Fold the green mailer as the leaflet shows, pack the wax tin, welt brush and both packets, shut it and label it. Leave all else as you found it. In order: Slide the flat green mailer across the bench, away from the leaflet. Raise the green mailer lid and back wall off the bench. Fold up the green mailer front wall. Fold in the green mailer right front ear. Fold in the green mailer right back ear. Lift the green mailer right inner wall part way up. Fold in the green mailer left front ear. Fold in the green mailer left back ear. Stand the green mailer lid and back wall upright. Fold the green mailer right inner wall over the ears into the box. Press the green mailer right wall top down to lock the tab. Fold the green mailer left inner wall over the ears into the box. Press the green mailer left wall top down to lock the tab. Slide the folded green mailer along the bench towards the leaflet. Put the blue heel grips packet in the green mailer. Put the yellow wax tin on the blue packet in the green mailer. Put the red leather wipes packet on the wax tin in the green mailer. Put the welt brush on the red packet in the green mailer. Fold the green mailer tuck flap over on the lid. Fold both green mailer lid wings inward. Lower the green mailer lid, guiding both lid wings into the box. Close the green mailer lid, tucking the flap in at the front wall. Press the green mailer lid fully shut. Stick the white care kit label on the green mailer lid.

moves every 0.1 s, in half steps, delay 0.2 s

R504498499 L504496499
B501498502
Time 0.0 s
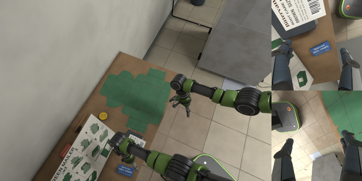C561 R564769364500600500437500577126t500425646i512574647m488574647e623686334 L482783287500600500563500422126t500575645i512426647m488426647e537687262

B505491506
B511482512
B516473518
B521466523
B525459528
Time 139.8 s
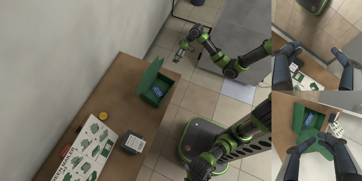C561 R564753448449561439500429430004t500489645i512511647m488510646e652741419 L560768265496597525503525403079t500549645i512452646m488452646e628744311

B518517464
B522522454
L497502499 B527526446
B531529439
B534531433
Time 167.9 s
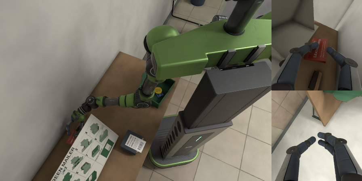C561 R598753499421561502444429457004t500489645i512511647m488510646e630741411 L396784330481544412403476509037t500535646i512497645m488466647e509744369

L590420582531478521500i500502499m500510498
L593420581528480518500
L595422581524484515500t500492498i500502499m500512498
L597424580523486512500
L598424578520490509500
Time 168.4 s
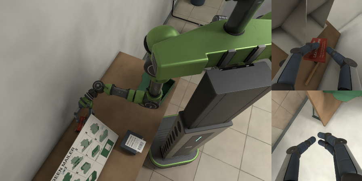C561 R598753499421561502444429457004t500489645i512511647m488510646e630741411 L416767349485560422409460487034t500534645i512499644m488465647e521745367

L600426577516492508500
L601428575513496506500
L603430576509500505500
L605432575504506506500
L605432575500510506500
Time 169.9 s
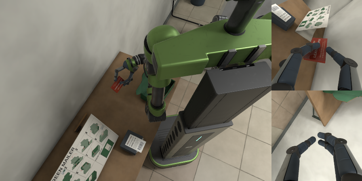C561 R598753499421561502445429457004t500489645i512511647m488510646e630741411 L475726392438547438427437525034t500534645i512500644m488465647e517741341

L624454545490576547500
L627464537493578546500
L631476531496580543500
L636490524495582539500
L638510518491582533500
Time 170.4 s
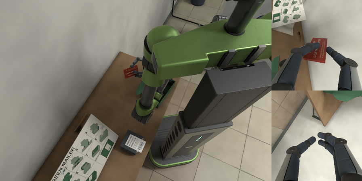C561 R598753499421561502445429457004t500489645i512511647m488510646e630741411 L497716403405519476471424557034t500534645i512500644m488465647e497739346

L638530512486580527500
L632552510478576522500
L625570507468570519500
L613588509457562515500
L600602511449554514500
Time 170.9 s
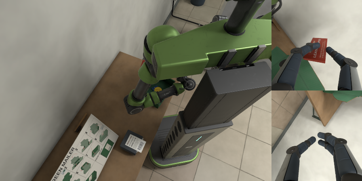C561 R598753499421561502445429457004t500489645i512511647m488510646e630741411 L523720408404501529520428567034t500534645i512500644m488465647e489739362

L584614514440546513500
L566622517435538511500
L545630518429530509500
L528634518427524504500
L510638514422518498500
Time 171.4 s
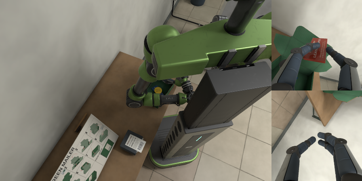C561 R598753499421561502445429457004t500489645i512511647m488510646e630741411 L541741412419510558550459576034t500534645i512500644m488465647e491740368

L496638511422512492500
L484630503424506487500
L478618497429500480500
L477596488440496477500
L482572485453494477500
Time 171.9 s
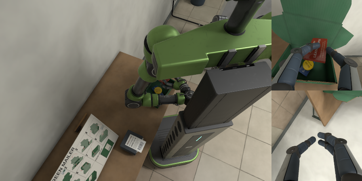C561 R598753499421561502445429457004t500489645i512511647m488510646e630741411 L542768415425540553557499582034t500534645i512500644m488465647e487739365

L487546487470496483500
hold
Lt500496500i500498501m500510498
Lt500498500i500497502m500508499
hold
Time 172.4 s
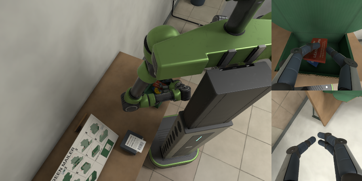C561 R598753499421561502445429457004t500489645i512511647m488510646e630741411 L539781413430561538556514582034t500534645i512500644m488465647e484737360

Lm500507499
L499502497
L499522497
L499548497
L499562497
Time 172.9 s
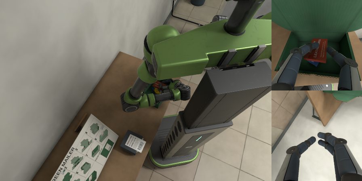C561 R598753499421561502445429457004t500489645i512511647m488510646e630741411 L539782413430561537556514582036t500535645i512498645m488466647e484737360

L501562498
L501548498
L501534498
L501522498
L501514498t500497500m500505499
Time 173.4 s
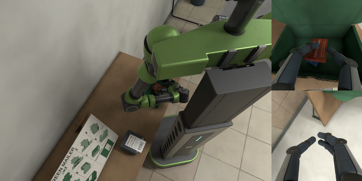C561 R598753499421561502445429457004t500489645i512511647m488510646e630741411 L539792413430561537556514582036t500535645i512498645m488466647e486738360

Lt500499500m500502500
Lt500501500m500499500
Lt500502500i500498500m500498500
Lt500503500i500496500m500497500
Lt500504500i500495500m500496500
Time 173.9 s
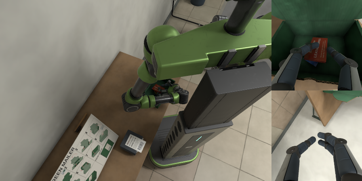C561 R598753499421561502445429457004t500489645i512511647m488510646e630741411 L539794413430561537556514582038t500537646i512497645m488465647e486738360

Lt500511500i500480501m500489500
Li500471501
Lt500505500i500474502m500495500
Lt500498500i500478500m500501500
L501498498t500495500m500504500
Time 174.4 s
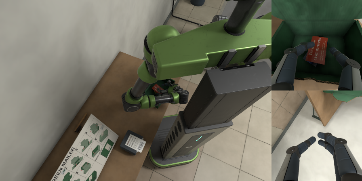C561 R598753499421561502445429457004t500489645i512511647m488510646e630741411 L539794413430561537556514582065t500547646i512475647m488455647e486738360

L501480496t500496500
L506454494
L507428492
L510412491
L507426492
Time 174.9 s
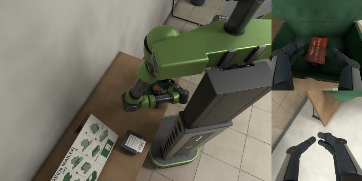C561 R598753499421561502445429457004t500489645i512511647m488510646e630741411 L539790413430561537556514582067t500543646i512459647m488458647e485738361

hold
hold
hold
hold
hold
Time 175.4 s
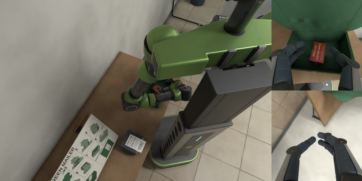C561 R598753499421561502445429457004t500489645i512511647m488510646e630741411 L541780412430561537556514582067t500543646i512459646m488458647e485738361

L493450502519488500500t500497500i500503500m500503500
L488402504539476497500t500488500i500512500m500512500
L482364509558466492500i500512500m500512500
L477350511570460488500t500488500i500512500m500512500
L470346513575454484500t500498500i500501500m500501500
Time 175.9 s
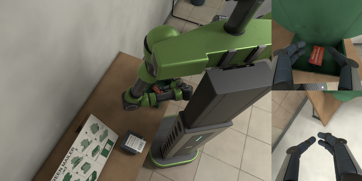C561 R598753499421561502445429457004t500489645i512511647m488510646e630741411 L539768413428556540548500588050t500534646i512467647m488466647e486738363

L461346514581448479500t500495499i500504499m500504499
L449348512586442477500t500496500i500503500m500504500
L439354513589438474500t500495500i500505500m500505500
L426364512595434471500t500496500i500504500m500505500
L415376513597432470500i500501500m500502500
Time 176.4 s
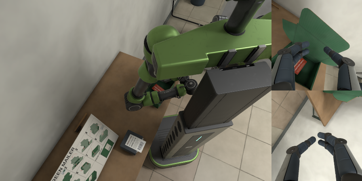C561 R598753499421561502445429457004t500489645i512511647m488510646e630741411 L531738416421546541513448584035t500526646i512474646m488474647e491740361

L404396515598432468500t500494498i500504499m500504499
L392418518598434466500t500498500i500501500m500501500
L380444524599438464500t500501500i500501500m500501500
L367466528600442461500
L361490530603446459500
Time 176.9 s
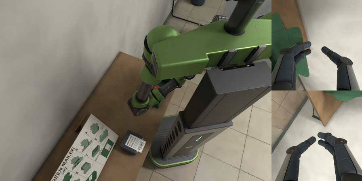C561 R598753499421561502445429457004t500489645i512511647m488510646e630741411 L510718420415543530463410524029t500523645i512477646m488477646e498741353

L355508528605450458500
L355522522607452459500
L356530514607452461500
L360538502608450463500
L365542492607448465500
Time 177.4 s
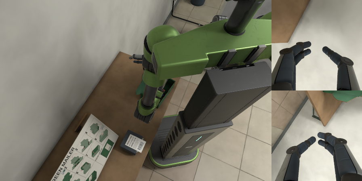C561 R598753499421561502445429457004t500489645i512511647m488510646e630741411 L482721426417545533444434450030t500524645i512477646m488477646e509741342

L371544481608446470500
L377546470607442473500
L382548461605438477500
L387548453605434479500
L394550446603430483500
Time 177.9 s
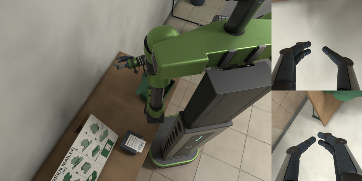C561 R598753499421561502445429457004t500489645i512511647m488510646e630741411 L460729423414539533461492408030t500524645i512477646m488477646e523741341

L398552439601426484500
L404556435598422487500
L413554434589424488500
L439540449564444492500
L466524469
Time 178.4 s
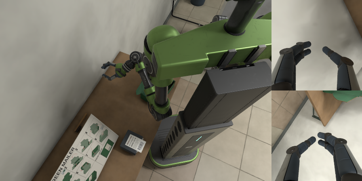C561 R598753499421561502445429457004t500489645i512511647m488510646e630741411 L440739412406532512508556418030t500524645i512477646m488477646e530742349

L488510485516486497500
hold
hold
hold
L476518477526474498500
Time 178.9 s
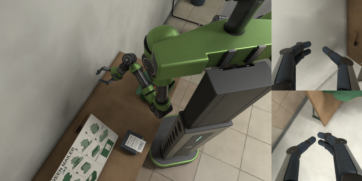C561 R598753499421561502445429457004t500489645i512511647m488510646e630741411 L435742408406533504521568430030t500524645i512477646m488477646e531743352

L454538455552448497500
L437552436573426496500
L434560428580416496500
L435562425582410496500
L440564422579406498500
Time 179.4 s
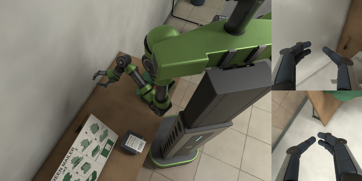C561 R598753499421561502445429457004t500489645i512511647m488510646e630741411 L427749400408536484539585465030t500524645i512477646m488477646e529744358

L446562422577404499500
L452562424576404501500
L459562429573402502500
L463562430571400503500
L468560434570400505500
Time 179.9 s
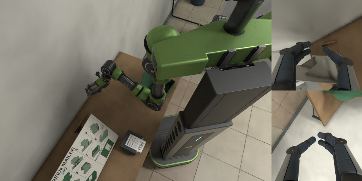C561 R598753499421561502445429457004t500489645i512511647m488510646e630741411 L417762385429554454538584539030t500524645i512477646m488477646e522745366

L471560437568400506500
L473558442567398508500
L474556447566398510500
L475556449566398510500
L474554453566398512500
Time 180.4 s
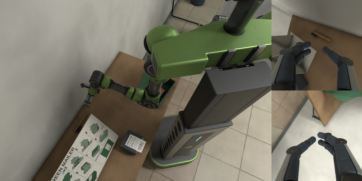C561 R598753499421561502445429457004t500489645i512511647m488510646e630741411 L411775372463576446490554583030t500524645i512477646m488477646e515745369

L473552455564398516500
L472552459564398518500
L469546460559404520500
L470540464554412521500
L473530467544428519500
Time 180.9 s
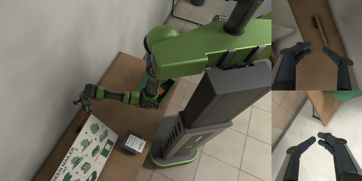C561 R598753499421561502445429457004t500489645i512511647m488510646e630741411 L406786364486593467430514570030t500524645i512477646m488477646e511744368

L479522474535444516500
L487514483521466512500
hold
hold
hold
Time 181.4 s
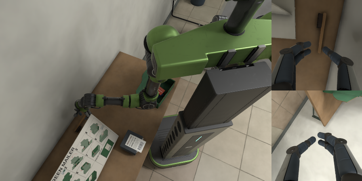C561 R598753499421561502444429457004t500489645i512511647m488510646e630741411 L402791360486598484409494541030t500524645i512477646m488477646e512744367

hold
L489526496501500498500
L477550492503502497500
L475566493
L480566495
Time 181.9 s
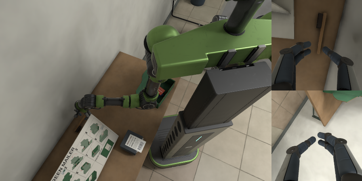C561 R598753499421561502445429457004t500489645i512511647m488510646e630741411 L400795360487598485409494540030t500524645i512477646m488477646e510744367

L489552496
L496538499
L501524498
hold
hold
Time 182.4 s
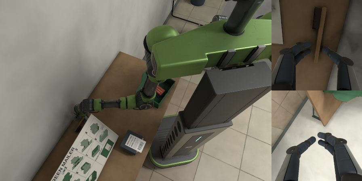C561 R598753499421561502444429457004t500489645i512511647m488510646e630741411 L398804359487598485409494541030t500524645i512477646m488477646e507744366

hold
hold
L500504500499502496500t500498501i500502501m500501501
L498506499501502492500t500497499i500502500m500501500
L498506499501500490500t500494498i500504499m500504499
L498506499501500490500t500491497i500507498m500507499
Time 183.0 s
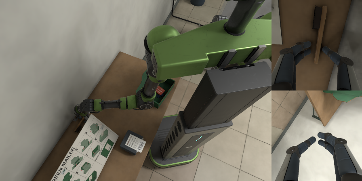C561 R598753499421561502445429457004t500489645i512511647m488510646e630741411 L398804359488598485409495541029t500523646i512477647m488478646e506744366

L498504499501500492500t500493498
hold
Lt500497500i500503500m500504500
Lt500500501i500501501m500501501
Lt500498500i500502500m500503500
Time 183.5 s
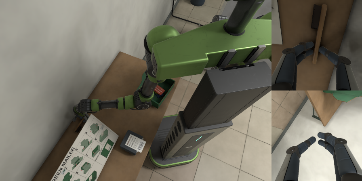C561 R598753499421561502445429457004t500489645i512511647m488510646e630741411 L397805359494599486409500541013t500514643i512484645m488484645e503743366

Lt500497499i500503499m500504499
Lt500496499
Lm500504500
Li500502500m500503500
Li500503500
